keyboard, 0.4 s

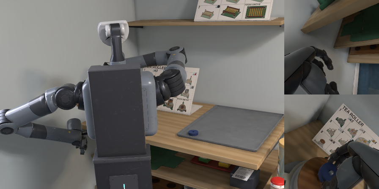R -119 522 1916, -1 100 -1, 50 1 86, 43, tips 18 17 124, 26 76 125, 6 77 124, -14 43 57. L -376 807 1675, 0 100 0, 10 0 -100, 16, tips 18 -24 107, 26 -69 109, 6 -44 75, -13 -40 67. Base. Camera 1530, -2 29 96, 100 7 0

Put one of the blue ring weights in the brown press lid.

R> d1 f15 x15
